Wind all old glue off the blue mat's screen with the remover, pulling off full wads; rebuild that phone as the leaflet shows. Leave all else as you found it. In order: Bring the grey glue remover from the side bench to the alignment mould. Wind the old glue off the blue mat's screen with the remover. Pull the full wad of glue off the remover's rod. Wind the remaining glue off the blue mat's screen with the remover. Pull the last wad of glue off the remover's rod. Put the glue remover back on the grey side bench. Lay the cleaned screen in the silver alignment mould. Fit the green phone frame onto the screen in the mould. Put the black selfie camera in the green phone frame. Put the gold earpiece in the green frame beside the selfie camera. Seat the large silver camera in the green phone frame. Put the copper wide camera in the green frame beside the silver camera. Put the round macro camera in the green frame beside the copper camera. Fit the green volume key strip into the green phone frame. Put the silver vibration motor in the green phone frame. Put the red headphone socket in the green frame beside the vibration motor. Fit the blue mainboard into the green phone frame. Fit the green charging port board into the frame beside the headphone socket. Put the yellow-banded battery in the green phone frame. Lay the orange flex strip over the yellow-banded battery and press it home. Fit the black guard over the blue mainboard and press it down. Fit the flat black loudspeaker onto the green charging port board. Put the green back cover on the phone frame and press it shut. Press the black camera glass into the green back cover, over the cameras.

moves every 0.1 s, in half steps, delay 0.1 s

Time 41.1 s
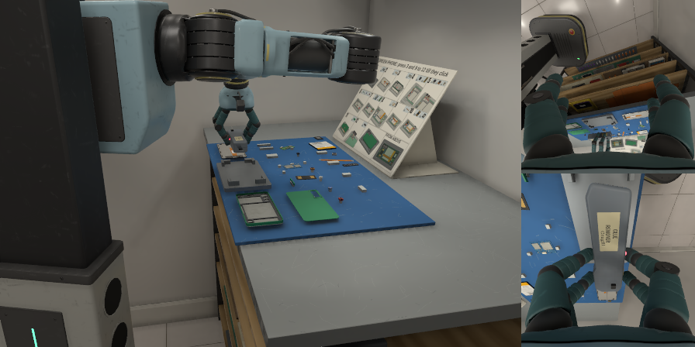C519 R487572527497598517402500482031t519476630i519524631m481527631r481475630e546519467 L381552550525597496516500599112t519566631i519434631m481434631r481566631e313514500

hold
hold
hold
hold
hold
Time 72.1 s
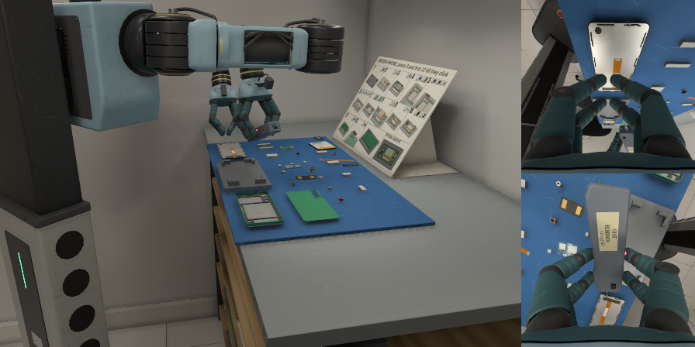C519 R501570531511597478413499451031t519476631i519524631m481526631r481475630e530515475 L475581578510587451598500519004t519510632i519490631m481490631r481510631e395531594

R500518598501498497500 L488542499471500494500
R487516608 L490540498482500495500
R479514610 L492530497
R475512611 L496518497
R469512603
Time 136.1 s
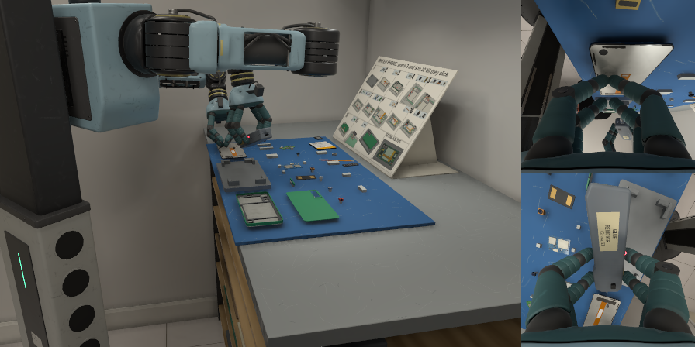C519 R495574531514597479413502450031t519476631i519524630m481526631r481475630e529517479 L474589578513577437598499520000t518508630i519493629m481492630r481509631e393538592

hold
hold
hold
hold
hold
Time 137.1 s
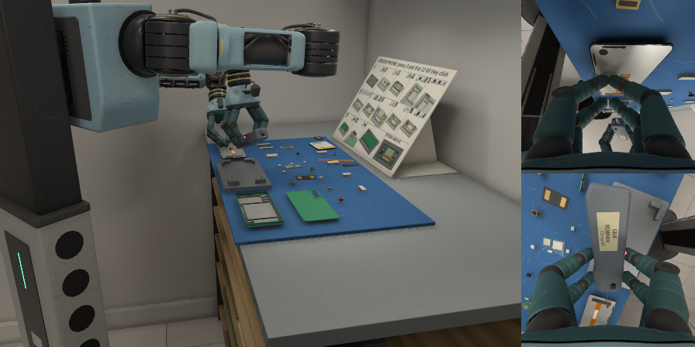C519 R493574530513597478413501450031t519476631i519524630m481526631r481475630e529517479 L474589578513577437598499520000t518508630i519493629m481492630r481509631e393538592

hold
hold
hold
hold
hold
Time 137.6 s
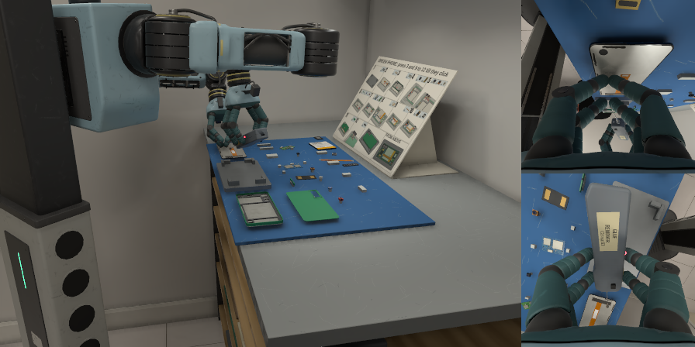C519 R493574530513597478413501450031t519476631i519524630m481526631r481475630e529517479 L474589578513577437598499520000t518508630i519493629m481492630r481509631e393538592

hold
hold
hold
hold
hold
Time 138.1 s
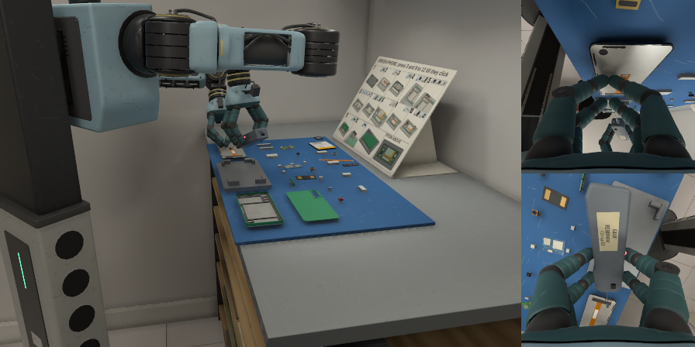C519 R493574530513597478413501450031t519476631i519524630m481526631r481475630e529517479 L474589578513577437598499520000t518508630i519493629m481492630r481509631e393538592

hold
hold
hold
hold
hold
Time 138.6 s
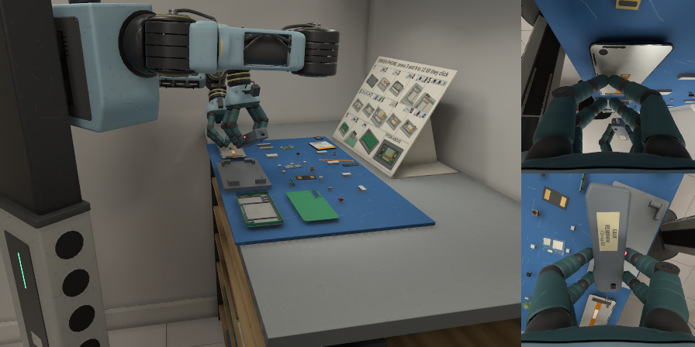C519 R493574530513597478413501450031t519476631i519524630m481526631r481475630e529517479 L474589578513577437598499520000t518508630i519493629m481492630r481509631e393538592

hold
hold
hold
hold
hold
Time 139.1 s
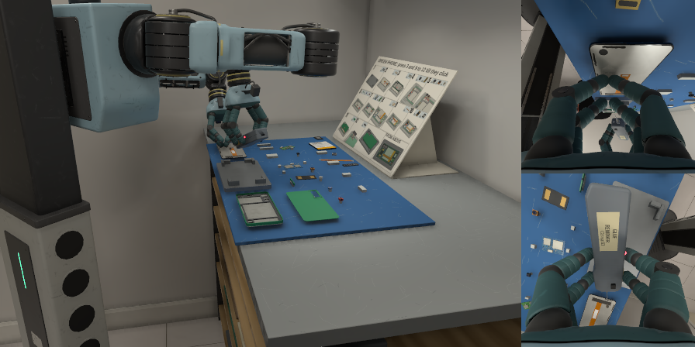C519 R493574530513597478413501450031t519476631i519524630m481526631r481475630e529517479 L474589578513577437598499520000t518508630i519493629m481492630r481509631e393538592

hold
hold
hold
hold
hold
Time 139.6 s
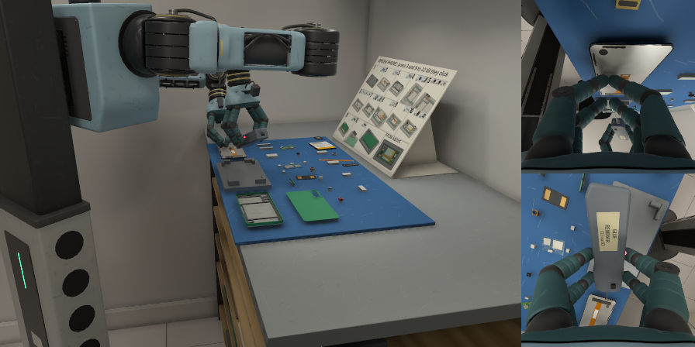C519 R493574530513597478413501450031t519476631i519524630m481526631r481475630e529517479 L474589578513577437598499520000t518508630i519493629m481492630r481509631e393538592

hold
hold
hold
hold
hold
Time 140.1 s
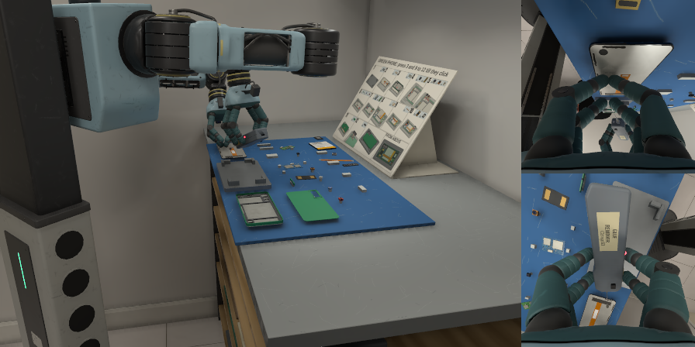C519 R493574530513597478413501450031t519476631i519524630m481526631r481475630e529517479 L474589578513577437598499520000t518508630i519493629m481492630r481509631e393538592

hold
hold
hold
hold
hold
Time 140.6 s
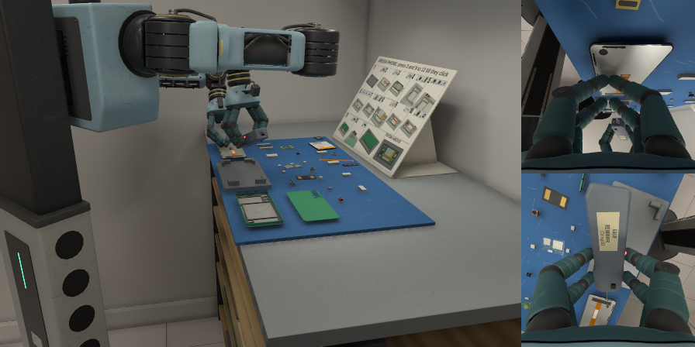C519 R493574530513597478413501450031t519476631i519524630m481526631r481475630e529517479 L474589578513577437598499520000t518508630i519493629m481492630r481509631e393538592

hold
hold
hold
hold
hold
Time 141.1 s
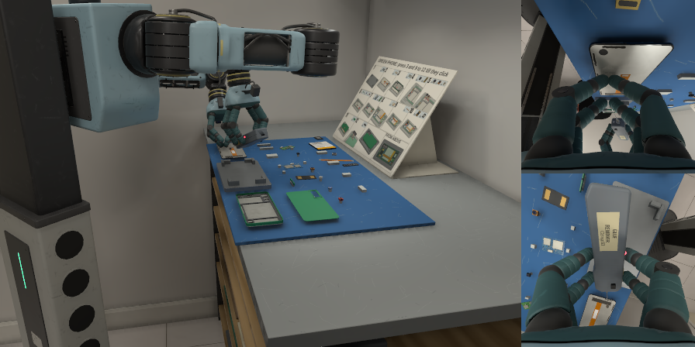C519 R493574530513597478413501450031t519476631i519524630m481526631r481475630e529517479 L474589578513577437598499520000t518508630i519493629m481492630r481509631e393538592

hold
hold
hold
hold
hold
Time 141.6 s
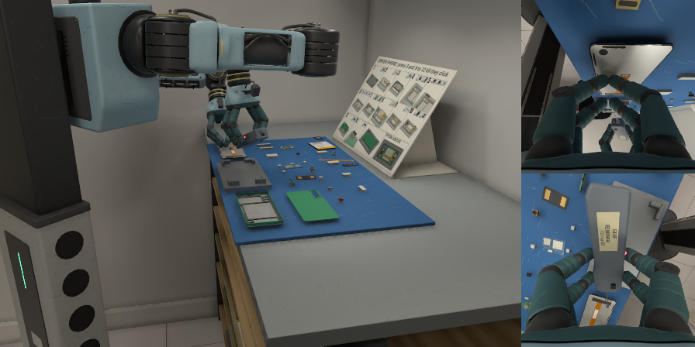C519 R493574530513597478413501450031t519476631i519524630m481526631r481475630e529517479 L474589578513577437598499520000t518508630i519493629m481492630r481509631e393538592

hold
hold
hold
hold
hold
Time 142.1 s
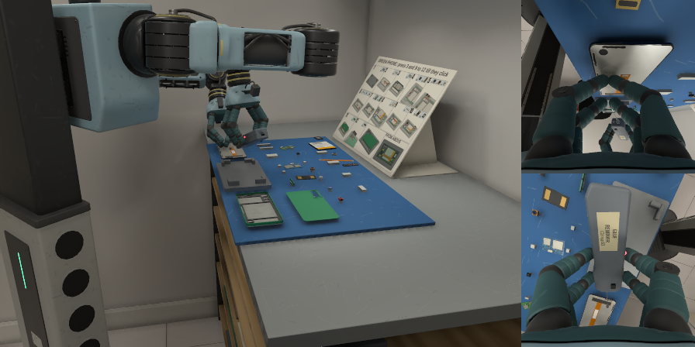C519 R493574530513597478413501450031t519476631i519524630m481526631r481475630e529517479 L474589578513577437598499520000t518508630i519493629m481492630r481509631e393538592

hold
hold
hold
hold
hold
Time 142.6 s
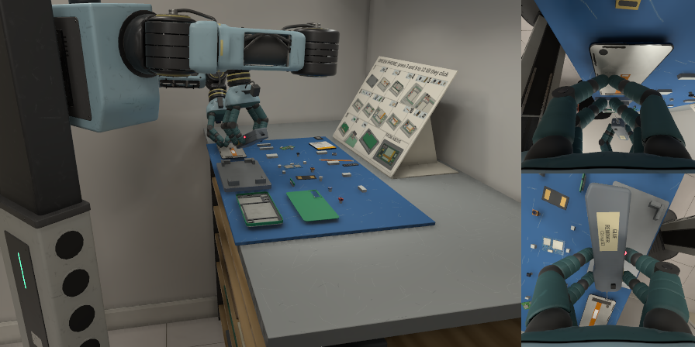C519 R493574530513597478413501450031t519476631i519524630m481526631r481475630e529517479 L474589578513577437598499520000t518508630i519493629m481492630r481509631e393538592

hold
hold
Rt500518495i500479492m500510500r500495500
Rm500511500r500493500
Rm500511501r500492500
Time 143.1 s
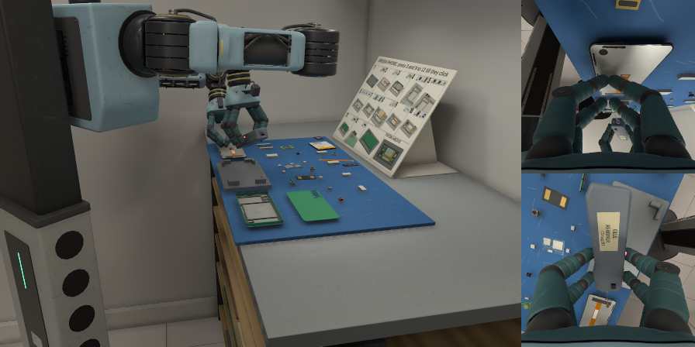C519 R493574530513597478413501450032t519477631i519525630m481530631r481474630e529517479 L474589578513577437598499520000t518508630i519493629m481492630r481509631e393538592

Ri500477492m500511500
Rt500516495m500503500r500501500
Rm500498500r500504500
hold
hold
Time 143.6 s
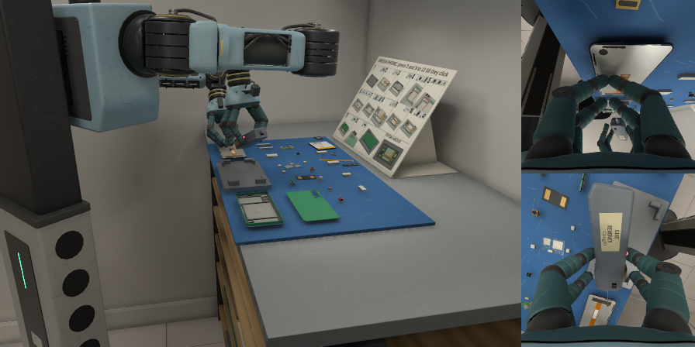C519 R493574530513597478413501450032t519478631i519526631m481538631r481471631e529517479 L474589578513577437598499520000t518508630i519493629m481492630r481509631e393538592

hold
R496504497505506502500 L500494496504500503500
R493510494512510506500 L503484492511500504500t501504501i500496502m500497501r500502500
R489518492519518508500 L507482488522500505500t501507501i500493502m500494501r500505500
R485522487525522510500 L511486481534500506500t500507501i500492501m500492501r500507500
R482528486530526512500 L514494478542502509500t500505500
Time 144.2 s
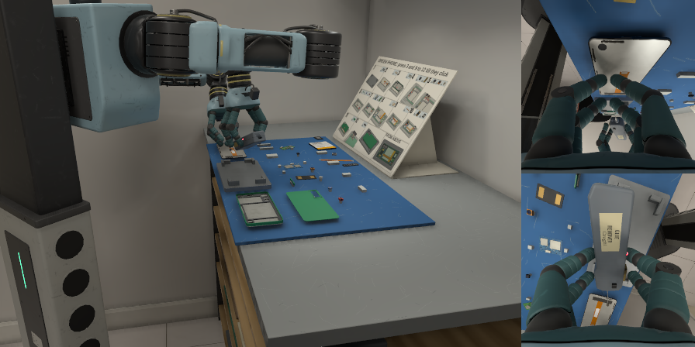C519 R493576530510598483411501454032t519478631i519526631m481537631r481472631e530518476 L474587577512580441598500520005t519511631i519490631m481489631r481511631e393537592

R480530485533528513500 L515498475546502509500i500496500
R480532485535528514500 L516504477549502510500
R480534485535528512500 L516506477548502508500
R482538486530526512500 L515506480546502509500
R484542490525520510500 L513504481544500508500
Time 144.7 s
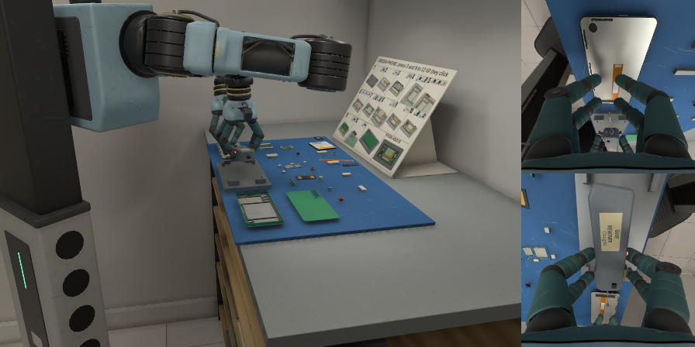C519 R489582528500600505404502473032t519478631i519526631m481537631r481472631e532522462 L477588574506595469598500519017t519516631i519484631m481483631r481516631e397531592

R488542493515514508500 L510508484537500507500
R494536496508506503500 L507510488527500505500
R496524497 L503510492
L500506496507500501500
R497506499500500500500m500499499
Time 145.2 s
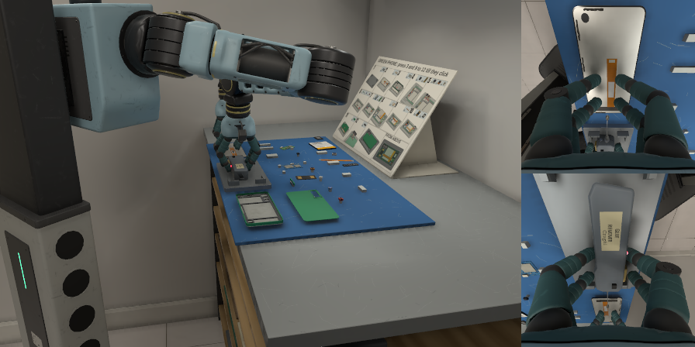C519 R487590527497599516402500482032t519478631i519526631m481537631r481472631e531526456 L480590571501600492598500518017t519516631i519483631m481483631r481516631e404528590

hold
R497506499
hold
L498498492500502500500
L501498479
L503500465
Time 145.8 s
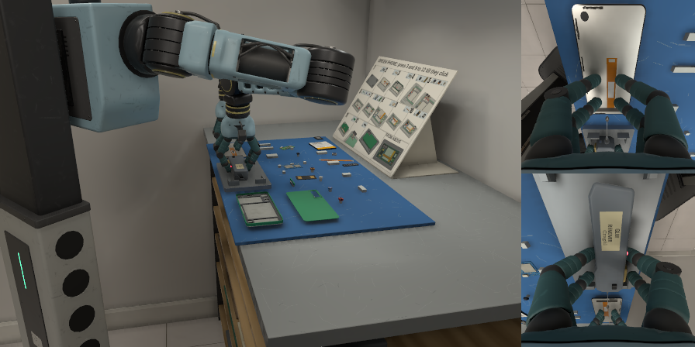C519 R487590527497599516402500482032t519478631i519526631m481535631r481472631e531526456 L480590570501600493598500518017t519516631i519483631m481483631r481516631e404528590

L507500455500502500500
L506500453
L505498455500502500500
L503498465
hold
